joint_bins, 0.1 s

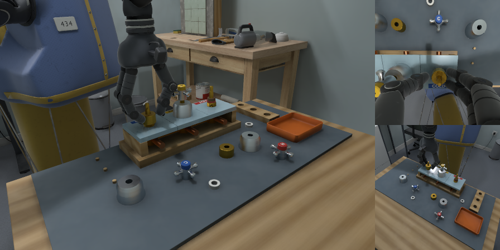R joints 126 37 -121 134 -65 14 -62, 558 -159 937, 0 0 -100, -43 -90 0, 37, tips 0 -30 177, 15 29 178, -15 29 178. Torso joints 597. Camera 941 -592 1165, -48 76 -43, 85 52 -3

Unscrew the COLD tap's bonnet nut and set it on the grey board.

127 128 129 128 127 128 165 61 128 128 128 128 128 128 128 128 128 129
